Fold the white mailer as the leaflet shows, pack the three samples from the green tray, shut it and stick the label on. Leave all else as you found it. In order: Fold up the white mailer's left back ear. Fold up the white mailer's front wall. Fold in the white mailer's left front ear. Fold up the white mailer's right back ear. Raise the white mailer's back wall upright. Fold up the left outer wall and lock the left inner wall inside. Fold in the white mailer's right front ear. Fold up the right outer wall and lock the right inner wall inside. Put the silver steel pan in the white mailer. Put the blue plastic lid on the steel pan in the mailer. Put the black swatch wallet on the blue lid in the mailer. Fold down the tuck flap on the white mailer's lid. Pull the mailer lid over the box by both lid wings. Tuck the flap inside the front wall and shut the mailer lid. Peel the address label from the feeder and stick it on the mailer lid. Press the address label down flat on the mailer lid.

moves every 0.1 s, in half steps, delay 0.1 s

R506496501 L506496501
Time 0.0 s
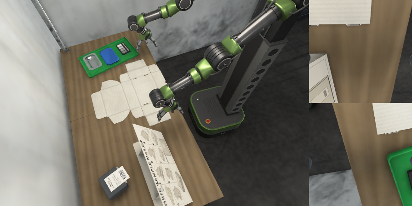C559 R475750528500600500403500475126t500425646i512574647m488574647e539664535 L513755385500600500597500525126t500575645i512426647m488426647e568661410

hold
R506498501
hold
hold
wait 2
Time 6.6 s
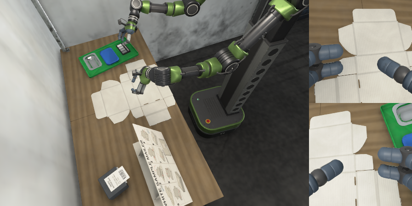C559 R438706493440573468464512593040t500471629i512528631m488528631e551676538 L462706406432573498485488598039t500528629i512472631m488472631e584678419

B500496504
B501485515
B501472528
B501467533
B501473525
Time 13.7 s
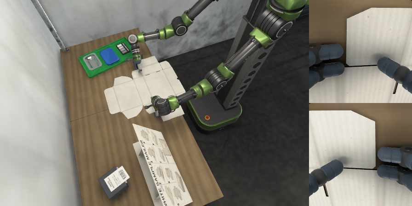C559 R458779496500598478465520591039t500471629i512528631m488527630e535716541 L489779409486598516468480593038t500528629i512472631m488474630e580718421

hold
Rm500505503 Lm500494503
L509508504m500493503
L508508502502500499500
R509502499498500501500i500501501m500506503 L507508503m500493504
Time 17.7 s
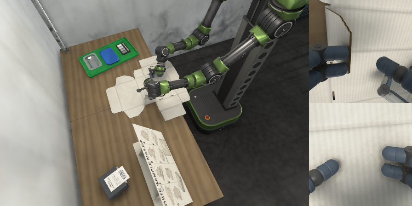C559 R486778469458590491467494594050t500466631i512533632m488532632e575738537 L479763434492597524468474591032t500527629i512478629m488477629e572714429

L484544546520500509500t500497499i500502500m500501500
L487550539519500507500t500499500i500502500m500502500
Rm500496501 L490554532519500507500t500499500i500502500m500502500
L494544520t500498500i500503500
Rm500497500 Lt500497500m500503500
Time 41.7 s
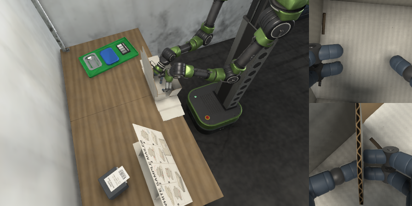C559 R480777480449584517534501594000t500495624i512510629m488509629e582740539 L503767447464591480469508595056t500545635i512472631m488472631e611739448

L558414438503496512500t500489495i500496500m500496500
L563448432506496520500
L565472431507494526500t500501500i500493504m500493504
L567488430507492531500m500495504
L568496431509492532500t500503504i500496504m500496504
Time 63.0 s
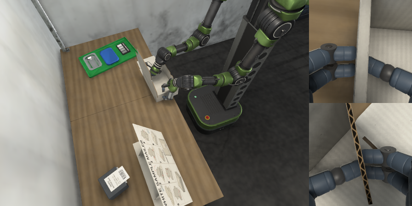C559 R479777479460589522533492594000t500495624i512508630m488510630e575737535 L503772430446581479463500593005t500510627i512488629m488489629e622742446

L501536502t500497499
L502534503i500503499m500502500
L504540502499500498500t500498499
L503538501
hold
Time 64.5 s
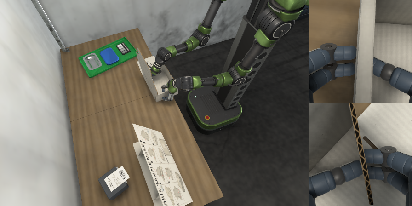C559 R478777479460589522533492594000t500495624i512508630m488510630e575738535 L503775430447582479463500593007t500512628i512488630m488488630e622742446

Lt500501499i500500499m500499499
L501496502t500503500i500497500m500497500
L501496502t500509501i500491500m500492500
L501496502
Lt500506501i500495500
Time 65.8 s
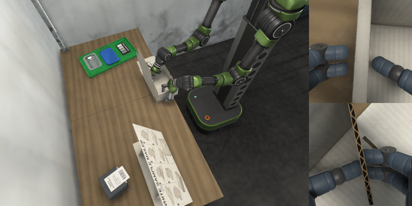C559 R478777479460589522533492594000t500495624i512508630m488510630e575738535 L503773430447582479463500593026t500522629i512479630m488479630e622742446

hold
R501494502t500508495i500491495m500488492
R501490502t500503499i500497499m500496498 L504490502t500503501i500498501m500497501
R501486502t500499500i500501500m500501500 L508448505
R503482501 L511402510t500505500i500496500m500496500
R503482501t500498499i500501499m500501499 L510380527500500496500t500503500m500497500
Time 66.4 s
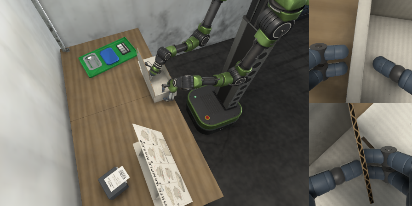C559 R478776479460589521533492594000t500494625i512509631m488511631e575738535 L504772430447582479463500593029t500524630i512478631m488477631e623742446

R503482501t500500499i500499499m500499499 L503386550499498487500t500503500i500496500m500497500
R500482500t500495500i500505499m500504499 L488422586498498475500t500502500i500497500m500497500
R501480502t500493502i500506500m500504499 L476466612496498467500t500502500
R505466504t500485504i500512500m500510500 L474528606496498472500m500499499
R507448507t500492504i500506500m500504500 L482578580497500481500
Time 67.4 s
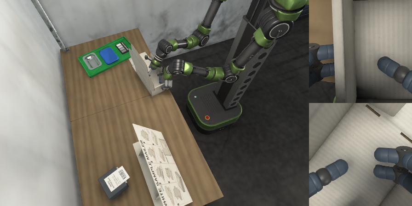C559 R481761481460589521533493594031t500476629i512524630m488523630e575737535 L500771451464590476463509592040t500529630i512471631m488472630e611739449

R565448551500492500500t500496500m500504500 L501546502i500503500
R573460560500478500500t500495500i500505500m500505500 L501530502
R578476567500462500500 L503520501i500504500
R579494573500442500500t500496500i500504500m500504500 Li500504499
R580506575499428498500t500496502i500504502m500504502 Lt500502502i500505499
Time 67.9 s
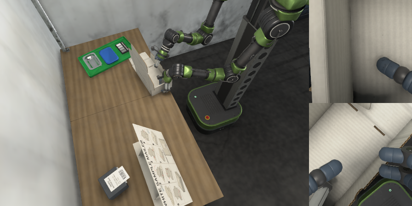C559 R493751491458589517524493597043t500469630i512530630m488529631e583741542 L500778451463590477463508593039t500527628i512470631m488472630e612739449

R582514578499418498500
R579516578497416499500t500497503i500503503m500503503 Lt500503503i500506499
R568528575498422501500
R552540569498434501500 Lt500503504
R527564561498454501500 Lt500504504i500507499m500501500
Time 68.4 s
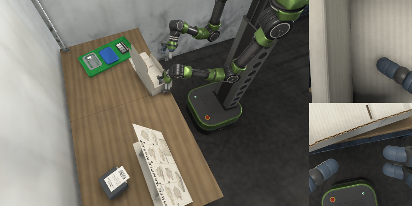C559 R508754506455589493472494596053t500465632i512534633m488534634e600743553 L500778451463590478463507593039t500527628i512470631m488472630e612740449

R504580552499472498500
R493568535 Lt500504504
R494542520 Li500507498
R496518509 Lt500505504i500508498
Lt500505505
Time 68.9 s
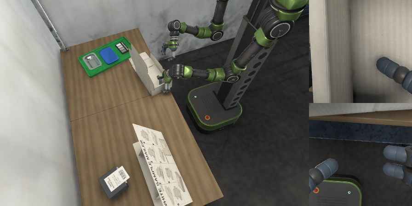C559 R511766515458589483452495588053t500464633i512535634m488535634e606743555 L500778451463590478463507593039t500527628i512471631m488472631e612740449

hold
Lt500506505
Li500509497m500501500
hold
R497498499 Lt500507504
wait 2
Lt500507504i500509496
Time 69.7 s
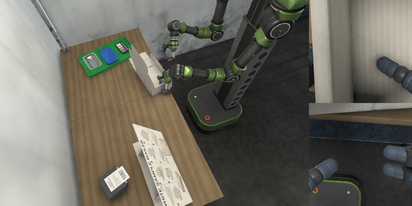C559 R511766515458589483452494588053t500464633i512535634m488535634e606743555 L500778451463590479463507593039t500528629i512471631m488473631e612740449

L503520501
Lt500507504i500509496
Lm500499500
Lt500508505m500499500
L503514501t500500501i500504499m500502500
L503502501t500496499m500504499
L502490499494498499500t500490496i500508497m500508497
L502482496496496500500t500483492i500514495m500512495
L499474491500492504500t500483490i500516493m500514494
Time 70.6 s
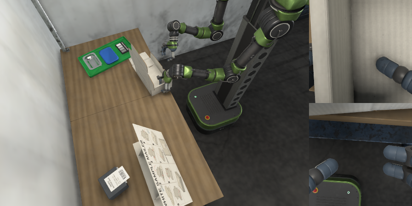C559 R510766515458589483452494588053t500464633i512535634m488535634e606743555 L500778451464590478463508593034t500525628i512472631m488475630e612740449

L500474486505490508500t500490494i500510496m500509497
L499480479506486510500t500494499i500509498m500508499
L498484478507484512500t500500504i500504501m500503502
L497488481506486510500t500500504i500502502
hold
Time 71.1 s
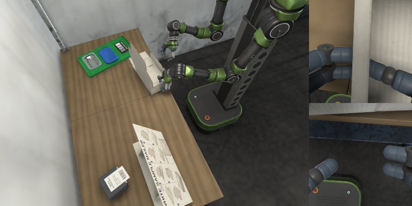C559 R510766515458589483452494588053t500464633i512535634m488535634e606743555 L500774448461589477456503590006t500510622i512487627m488487627e614740449

Lt500494497i500504499m500505498
Lt500493495i500505498m500506497
Lt500491493i500507496m500508495
hold
L503498501501500502500t500488493i500510496m500512495
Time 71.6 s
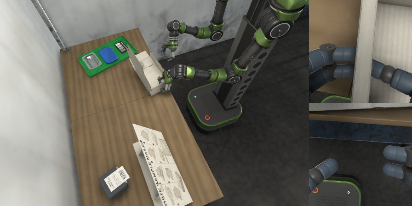C559 R510766515458589483452494588053t500464633i512535634m488535634e606743555 L499773447459588477453501588005t500510624i512488628m488488628e615740448

hold
hold
Lt500487492m500513494
L504498495t500487491i500511495
L508498490501502502500
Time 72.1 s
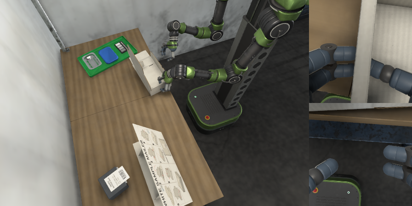C559 R510766515458589483452494588053t500464633i512535634m488535634e606743555 L499773447459588478453500588004t500509625i512488629m488488629e615740448

L515498479501506502500
L521498470501510502500
L527500460500512500500
L530498453500514500500
L530498450500514500500
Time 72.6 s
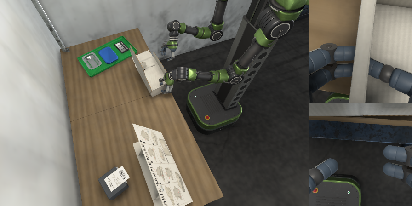C559 R510766515458589483452494588053t500464633i512535634m488535634e606743555 L502773443458588479456500590004t500509625i512489629m488488629e618741447

L530498453501514502500
L527500460501512502500
L522498467500510500500
L516498476
hold
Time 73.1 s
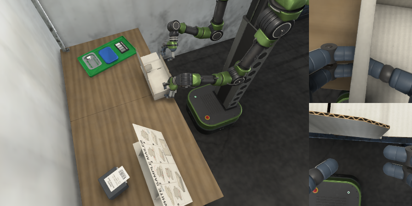C559 R510766515458589483452494588053t500464633i512535634m488535634e606743555 L507773434456588483465500594004t500509625i512489629m488488629e621741446

Lt500488492i500509496m500512494
L503496498
Lt500494496i500504498m500506497
Lt500500499i500501500m500501500
Lt500501500i500499500m500499500
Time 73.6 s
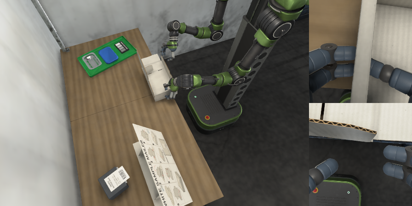C559 R510766515458589483452494588053t500464633i512535634m488535634e606743555 L508773432456588483466501594004t500509625i512489629m488488629e621741445

Lt500502500i500498500m500498500
Li500498499
Lt500501499m500499499
hold
Lm500499500
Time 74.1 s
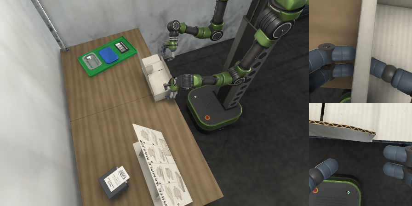C559 R510766515458589483452494588053t500464633i512535634m488535634e606743555 L508773432456588484466500594009t500512626i512486629m488486629e621741445

Lt500505502i500496501m500496501
L500496500t500506503i500495501
Lt500506503m500496501
Lt500504503i500497501
L503498501t500506502i500496501m500496501
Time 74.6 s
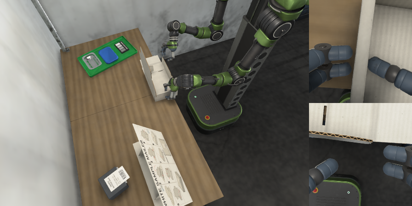C559 R510766515458589483452494588053t500464633i512535634m488535634e606743555 L508773432456588484466500594018t500518627i512482630m488482630e621741445

L503498501
Li500497500m500497500
Lm500498500
L500470500t500502500i500497500m500497500
L500420500t500502500
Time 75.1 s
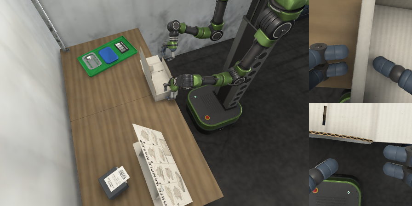C559 R510766515458589483452494588053t500464633i512535634m488535634e606743555 L508773432456588484466500594028t500523629i512478630m488478630e621741445

L495382510499500498500t500503500i500497500m500497500
L487376532498500497500
L476404563493500493500t500504500i500497500m500497500
L463446599490500488500t500503500i500497500
L460502605489500486500m500498500
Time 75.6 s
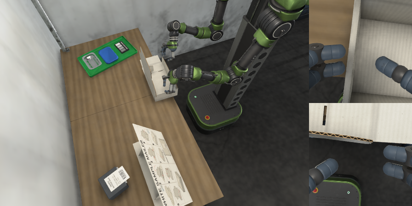C559 R510766515458589483452494588053t500464633i512535634m488535634e606743555 L506755436457589483466502594035t500527630i512475631m488474631e613740445

L467564587
L480604555
L494620528
L500608512
L502586503
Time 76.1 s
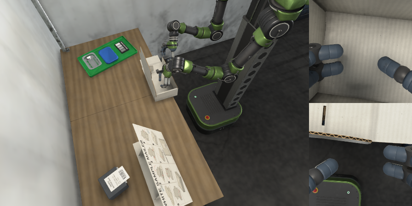C559 R510766515458589483452494588053t500464633i512535634m488535634e606743555 L500765451463590478466509594039t500529630i512472631m488473631e609739449

L503566501498500501500
L503554501
L503538501
L503522501
hold
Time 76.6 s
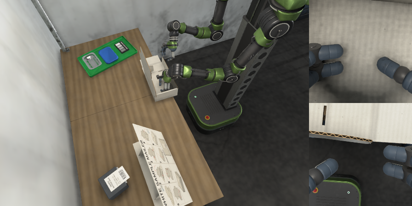C559 R510766515458589483452494588053t500464633i512535634m488535634e606743555 L499778452462590478466509594038t500527628i512472631m488472630e612739449

Lt500502502
hold
L505518497t500503503
hold
R492510510500504500500 Lt500504504
R474528530500510500500 Lm500502502
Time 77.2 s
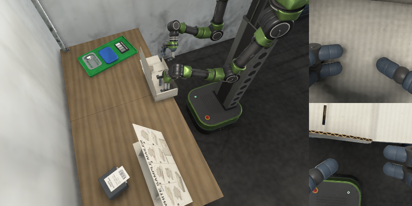C559 R510766515458589483452494588053t500464633i512535634m488535634e606743555 L499778452462590478466508594038t500527628i512472631m488472630e612739449

R456542535500514500500t500499501i500501501m500501501 Lt500505504
R437540520501510497500
R430532497503506493500t500497504i500503504m500503504 Lt500505504
R425520479505502490500t500498503 Lt500505504
R432510463506500487500t500496506i500503506m500504506
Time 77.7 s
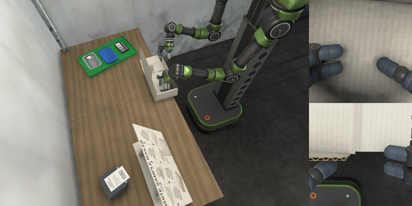C559 R502773519459590486457495590056t500463634i512536635m488536635e600743554 L499778452462590478466508594038t500527629i512472631m488472631e612739449

R440500450507500484500t500497505i500502504m500502504 Lt500506504
R455494439505500482500t500494508i500504506m500503506
R470490429507500481500t500495506 Lt500507504
R487488423506500480500t500494507i500503505m500503505
R507488420508500479500m500502503
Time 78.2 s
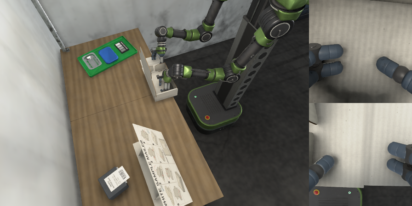C559 R491774510468594489457496590069t500456644i512542643m488542643e583741550 L499778452462590478466508594038t500527629i512472631m488472631e612739449

R526490425508500476500t500496503i500501502m500502502 Lt500508504
R543492433508498476500t500498501
R556496446508498476500t500499500
R569498459507498477500t500500499 Lt500508504
R545500481503500486500t500501499
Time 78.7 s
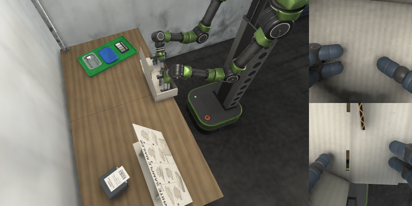C559 R496772496484599495456498590075t500452648i512544646m488544646e575739544 L499778452462590479466508594038t500528629i512472631m488473631e612739449

R496502505500500500500t500501498 Lt500508504
R451504531495500515500t500499498i500499499m500499499
R428504555492500524500t500500498 Lt500508504
R440488580490496537500t500502499m500499499
R468460603491484550500t500501500i500498500m500498500 Lt500509504
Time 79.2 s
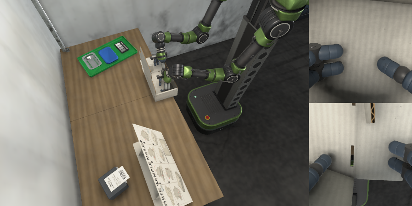C559 R496772497483598494456498590074t500452646i512543646m488543646e575739545 L500778451462590479466508594038t500528629i512472631m488473631e612739449

R501440615497472563500t500505500i500496501m500496501
R524438617504462571500t500502500i500501501m500501501 Lm500500501
R541452614511456571500t500501500
R549468611516456568500t500499500 Lm500499501
R549494604517460558500 Lt500509505
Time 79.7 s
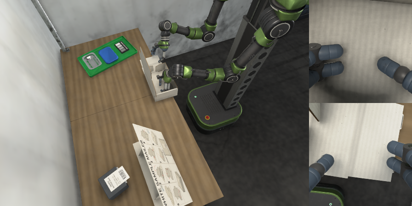C559 R493763519448584485444480580069t500456646i512542646m488543647e592743553 L500778451462590479466508594038t500528629i512472631m488473631e612739449

R543526596514472541500t500499500i500501500
R526556576509482525500 L504522500498500497500
R509578551 Lm500499500
R490582525501496506500 Lm500498500
R475574509498498508500 Lt500510504
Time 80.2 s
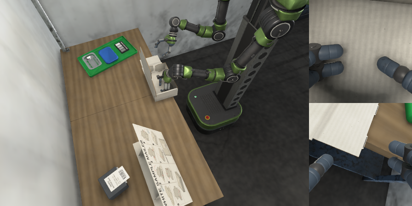C559 R500768536430568479439458567072t500455646i512544646m488544647e611742553 L500778451462590479466508594038t500528630i512472631m488473631e612739449

R461556498492494514500
R449534490486490523500
R450504489478488525500
R464474495470484524500
R478452499464482518500
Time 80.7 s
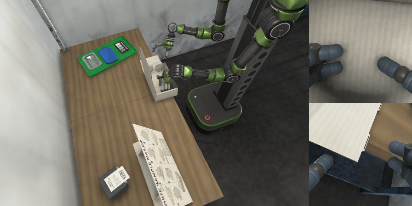C559 R493778536424559471440455566072t500455646i512544646m488544647e609743553 L500778451462590479466507594039t500528629i512472631m488472630e612739449

R487440499459480509500
R490434495461482501500 Lt500511505
R490434488465486493500
R492436479470492486500
R494440471473496479500
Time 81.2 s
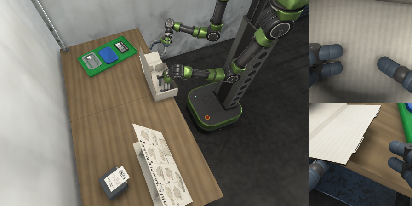C559 R489767535426544450434469569073t500454646i512544646m488544647e602743553 L500778451462590479466507594039t500528629i512472631m488472630e612739449

R497444462475502475500t500501500 Lm500500501
R500448455473504472500
R504454450475510468500
R506458446479516463500
R512464440486522459500
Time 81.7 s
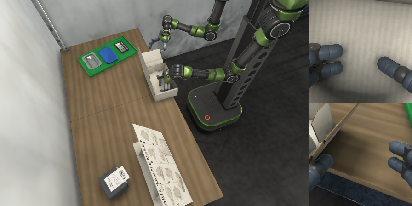C559 R489756527433546442432493573072t500455646i512544646m488544647e597743554 L500778451462590479466507594039t500528629i512472631m488472631e612739449

R517466437491526456500
R520470433500528455500
R522472430508530457500
R520474426518530461500
R516476424525530465500
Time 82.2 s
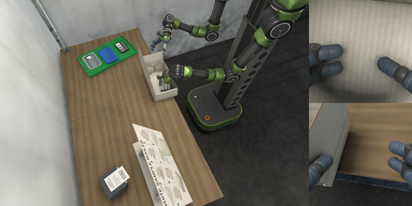C559 R492750515440563451447514584071t500455646i512544646m488544647e598743554 L500778451462590479466507594039t500528629i512472631m488472631e612739449

R509484424527526469500 Lt500512505
R499492423528522473500 Lt500512504
R491504425526516477500t500499499 L503522501
R488518428523512481500
R485534434518510484500t500496500
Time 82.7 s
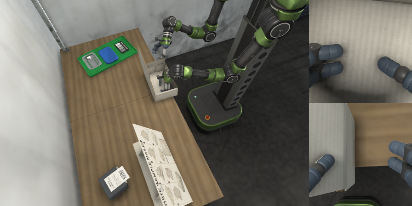C559 R494747501449582474464507593069t500458645i512544646m488544647e590742551 L500778451462590479466507594039t500529629i512472631m488473631e612739449

R484546441514506489500
R486552452509504492500t500499500i500498500m500499500
R486552462505502497500t500506499i500494500m500494500
R486550474503502501500t500515497i500488499m500488499
R483548480500500504500t500524494i500481497m500481497 Lt500511505
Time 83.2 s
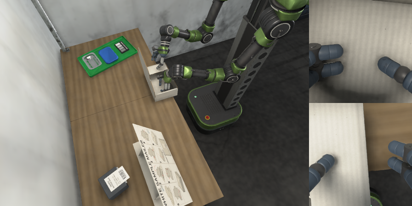C559 R492755490454588485469501595067t500458645i512542646m488543647e584741547 L500778451462590479466507594039t500529629i512472631m488473631e612739449

R480548491497500507500m500484497
R474552504496500509500t500517493i500486495m500486495 Lm500499501
R471556514496500509500t500512494i500489496m500489496
R465558520497500511500
R468548520497500511500t500508492i500488488m500488488
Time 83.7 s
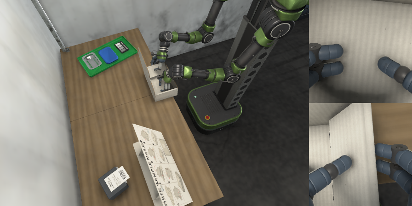C559 R488764488451586483469501595023t500482637i512523642m488522642e585741547 L500778451462590479466507594039t500529629i512472631m488473631e612739449

R477534517t500508485i500490484m500490484 Lm500498501
Rt500486494i500513494m500513494 L503522501
Rt500473502i500521501m500521501 Lt500508504
Rt500470505i500526504m500526504 Lt500507503m500499500
Rt500476504i500513503m500513503 Lt500499500i500502500m500502499
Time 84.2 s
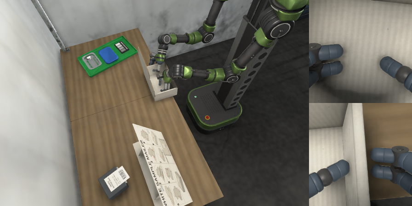C559 R484770490447583483469500595034t500474629i512524632m488524633e586742548 L499778452461590480466507594042t500531630i512472631m488472631e612739449

Rt500486502i500504501m500504501 Lt500495498i500504499m500505498
Rt500492502i500498501m500498501 L500500500500500500500t500493497i500505498m500506498
Rt500496501
Rt500499500 Lt500495499
Rt500502500 Lt500496500i500501500
